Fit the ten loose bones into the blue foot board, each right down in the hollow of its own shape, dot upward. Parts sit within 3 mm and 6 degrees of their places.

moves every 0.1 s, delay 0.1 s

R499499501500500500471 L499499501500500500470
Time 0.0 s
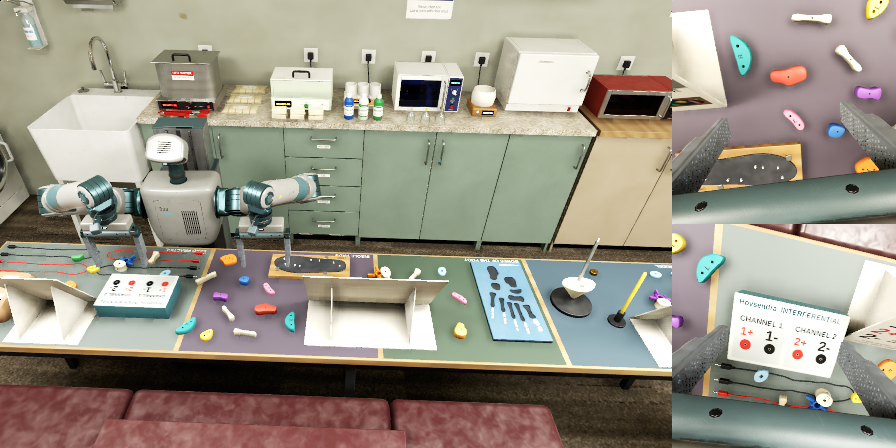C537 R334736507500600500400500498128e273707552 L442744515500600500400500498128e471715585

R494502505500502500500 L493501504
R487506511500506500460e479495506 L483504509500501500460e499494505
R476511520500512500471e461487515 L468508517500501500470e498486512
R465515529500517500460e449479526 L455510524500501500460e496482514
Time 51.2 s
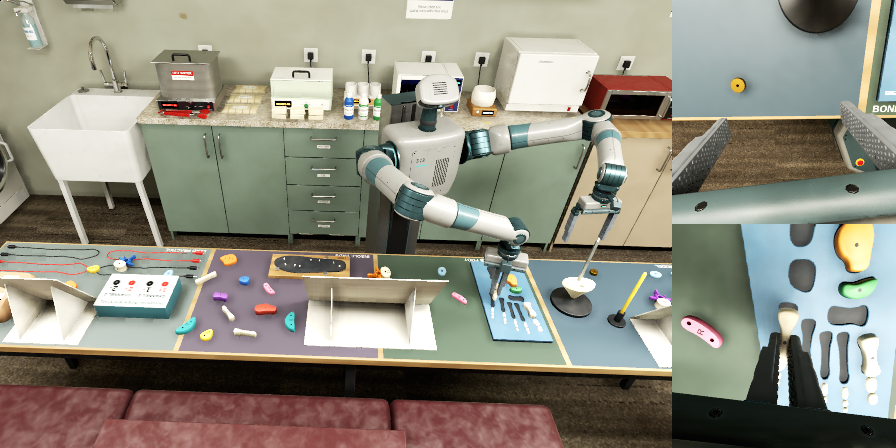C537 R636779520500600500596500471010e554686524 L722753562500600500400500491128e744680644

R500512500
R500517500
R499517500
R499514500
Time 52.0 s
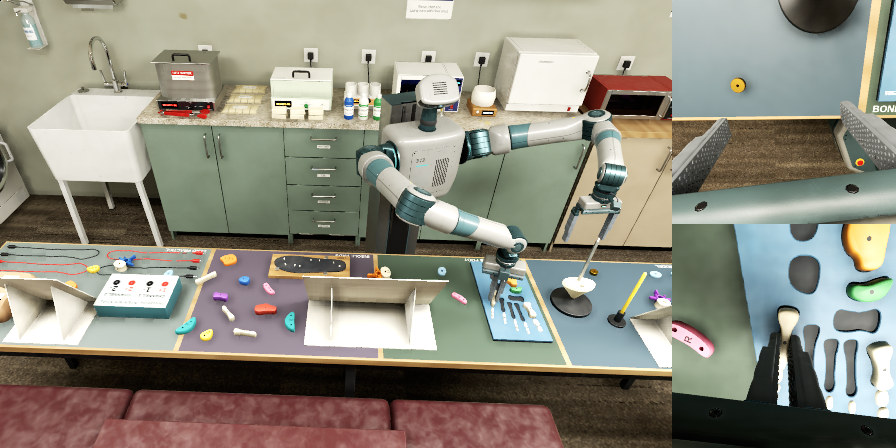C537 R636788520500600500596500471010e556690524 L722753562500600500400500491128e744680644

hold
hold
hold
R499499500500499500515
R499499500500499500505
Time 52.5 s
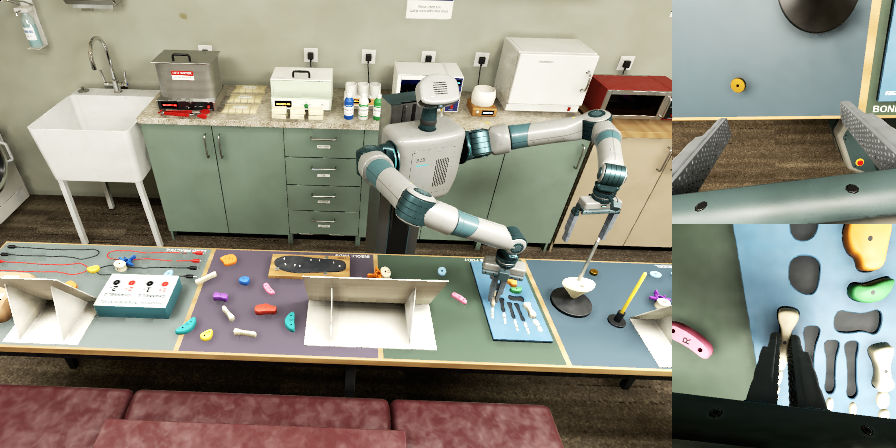C537 R636788520500600500596500471010e556691524 L722754562500600500400500491128e744680644

hold
hold
R499497501
R499492501
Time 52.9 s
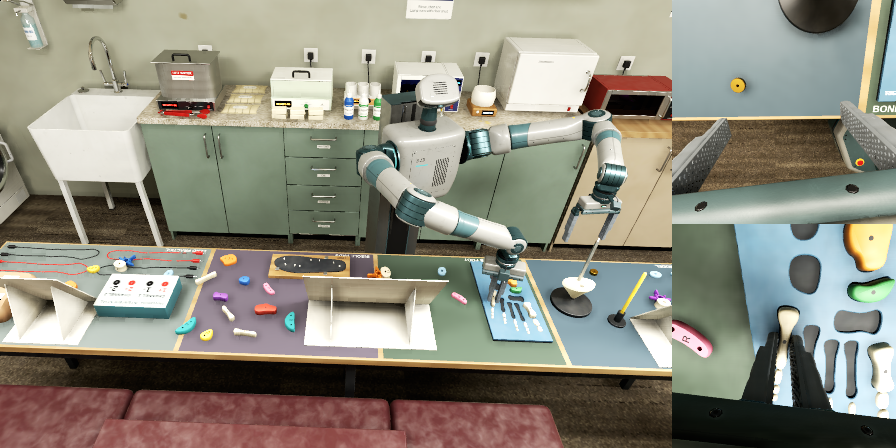C537 R636788520500600500596500472015e556691524 L722754562500600500400500491128e744680644

R499486501
R499479501
R490476502500500500505
R475476504
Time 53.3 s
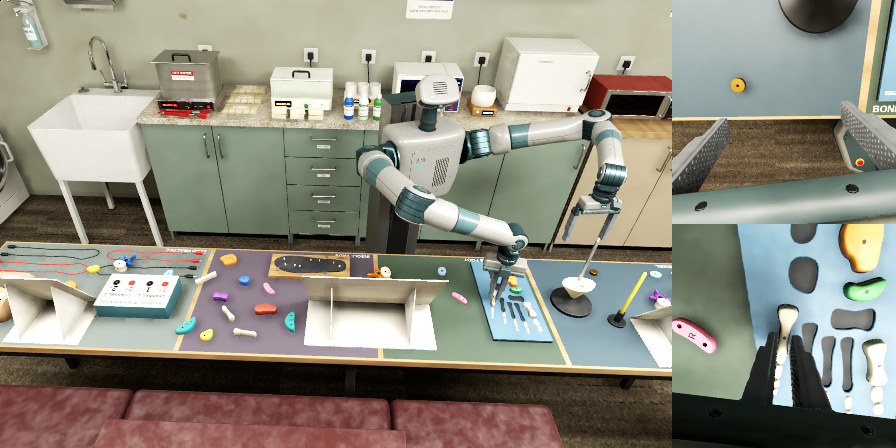C537 R636782520500600500596500472020e554687524 L722754562500600500400500491128e744680644

R457480507500501500506
R444484510
R435488512500500500505
R432491513
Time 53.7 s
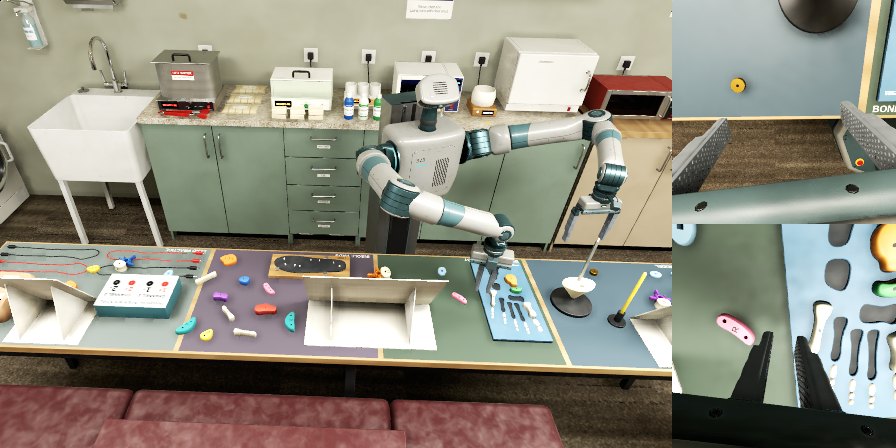C537 R619776522501600499596499472031e537681523 L722753562500600500400500491128e744680644

R431493514e438490505
R431494514e437491508
R431495514e436494511
R430496513e435499513
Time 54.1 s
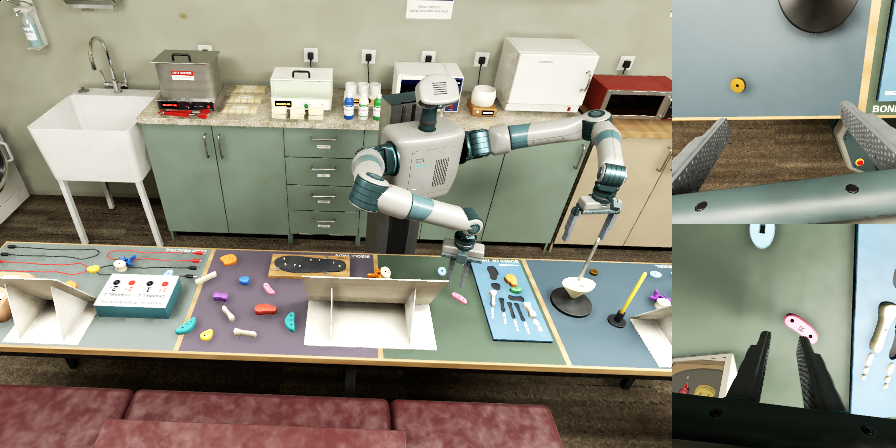C537 R598775526501600499596499472031e520678525 L722754562500600500400500491128e744680644

R430496513501499501500e434501517
R430497513501496501500
R430497512501492501500
R430497511500490501500
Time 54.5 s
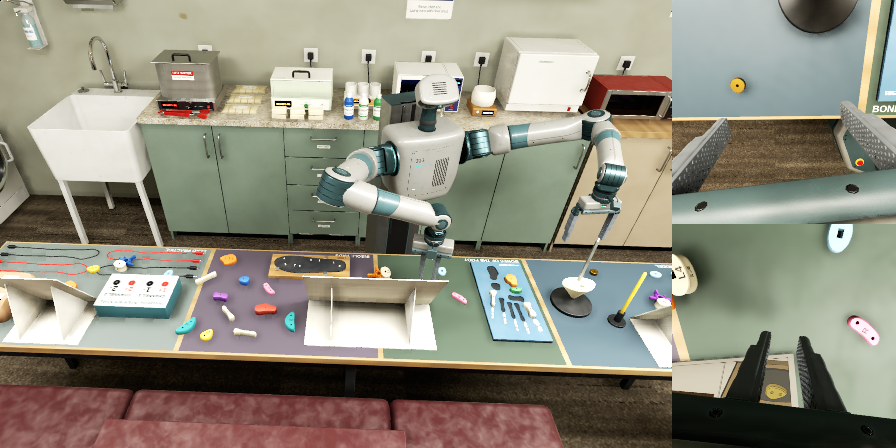C537 R572773530501600500597499476031e490679532 L722754562500600500400500491128e744680644

R430497510500489501500e431513534
R430498510500489501500e434516538
R430498509500489501500e435520543
R430499508501489501500e435525548
